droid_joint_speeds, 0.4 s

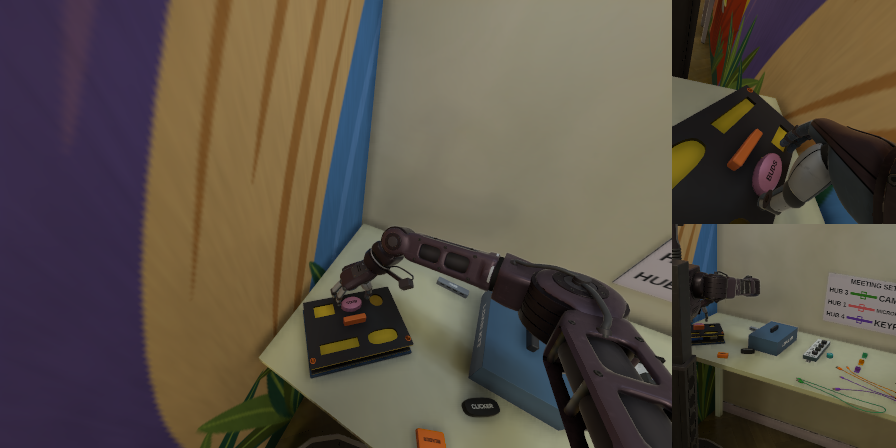R joints 79 18 -98 81 115 -57 -65, 447 69 873, 0 0 -100, -44 90 0, 62, tips 12 2 105, 20 76 106, 6 77 105, -8 34 55, -18 33 49. Torso joints 662. Base. Camera 133 23 1392, 73 21 -65, 28 -96 0

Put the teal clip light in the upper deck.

[0.30, 0.72, -0.08, 0.77, -0.20, 0.29, 0.84, 0.35, 0.000, 0.009, 0.000, 0.000, -0.002, 0.000, 0.000, -0.004, 0.000, 0.000, 0.000, 0.000, -0.001, -0.001, -0.003, -0.008, 0.000, 0.000, 0.000]
